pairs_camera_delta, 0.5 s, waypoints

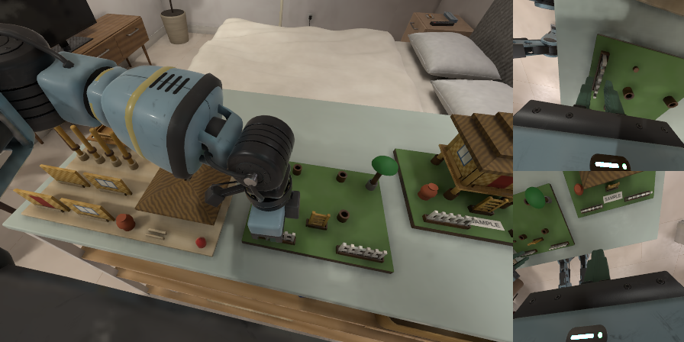R 404 1 238, 1 63 78, 98 16 -14, 0. L 38 112 431, 15 64 75, 20 -76 62, 22. Base. Head 12 51. Camera 465, 0 -63 -78

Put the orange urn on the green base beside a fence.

R: grip=+1 | L: position x=-54 y=-31 z=-30 rotation rx=-0.4 ry=+1.1 rz=-0.9 grip=+29 | base forward=+0 left=+0 turn_left=+0.0
